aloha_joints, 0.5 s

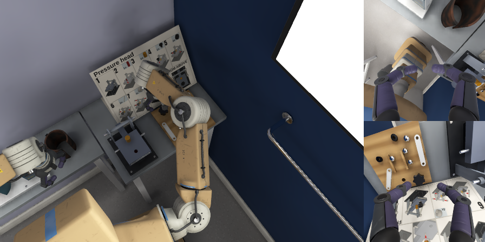R joints 124 26 -136 66 -72 39 41, 487 -363 965, 0 2 -100, 12 99 2, 56, tips 0 -36 146, 0 36 147. L joints 126 3 -99 89 -84 34 -50, 367 75 1025, 0 0 -100, 70 -71 0, 27, tips 0 22 130, 0 -21 131. Torso joints 448. Base. Camera -68 -207 2080, 37 -17 -91, -42 -91 0
[2.206, 0.048, -1.721, 1.558, -1.464, 0.593, -0.866, 0.22, 0.000, 0.022, 0.130, 0.000, -0.021, 0.131, 2.161, 0.454, -2.378, 1.155, -1.264, 0.681, 0.723, 0.44, 0.000, -0.036, 0.146, 0.000, 0.036, 0.147, 0.448, 0.000, 0.000, 0.000]

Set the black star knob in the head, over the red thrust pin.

[2.207, 0.049, -1.719, 1.561, -1.464, 0.593, -0.863, 0.22, 0.000, 0.022, 0.130, 0.000, -0.021, 0.131, 2.025, 0.396, -2.409, 0.929, -1.251, 0.700, 0.829, 0.44, 0.000, -0.037, 0.146, 0.000, 0.036, 0.146, 0.448, 0.000, 0.000, 0.000]
